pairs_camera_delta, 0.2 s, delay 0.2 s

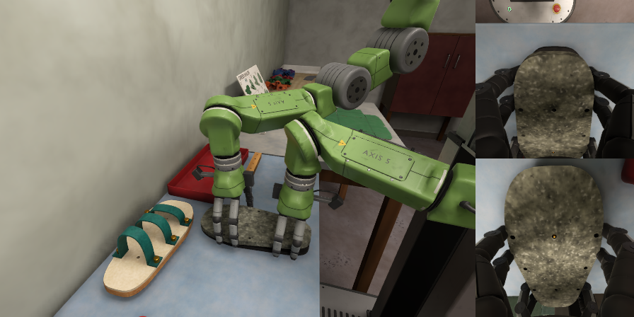R -4 148 608, 11 90 43, 29 -44 85, 111, tips 18 -64 147, 18 63 147, -18 65 147, -18 -65 147. L 116 181 584, -5 88 48, -30 44 -85, 71, tips 19 44 147, 18 -43 146, -18 -49 147, -18 49 147. Base. Camera 1224, 2 -88 -47

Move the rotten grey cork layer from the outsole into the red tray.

R: position x=+0 y=-3 z=-2 rotation rx=+0.3 ry=-0.5 rz=+1.3 grip=-15 thumb thumb_x=+0 thumb_y=+27 thumb_z=+2 index index_x=+1 index_y=-43 index_z=+0 middle middle_x=+1 middle_y=-43 middle_z=+1 ring ring_x=+1 ring_y=+43 ring_z=+1 | L: position x=+1 y=+7 z=+2 rotation rx=-0.2 ry=-0.1 rz=+0.2 grip=-15 thumb thumb_x=+0 thumb_y=-19 thumb_z=-3 index index_x=+0 index_y=+30 index_z=-5 middle middle_x=+0 middle_y=+37 middle_z=-7 ring ring_x=+0 ring_y=-38 ring_z=-7 | base forward=+0 left=+0 turn_left=+0.0
